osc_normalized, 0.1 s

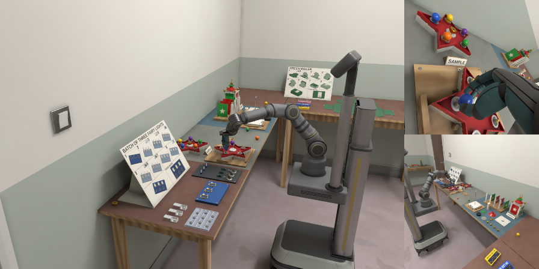R 539 164 864, -1 1 -100, 60 -80 -1, 17, tips 12 23 104, 20 53 105, 5 54 105. Base. Camera 26 1868 1640, 34 -87 -37, -93 -36 -1

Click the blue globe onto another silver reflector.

[0.001, 0.000, -0.020, 0.000, 0.000, 0.000, 0.94, 0.000, 0.000, 0.000, 0.000, 0.000, 0.000, 0.000, 0.000, 0.000, 0.000, 0.000, 0.000]
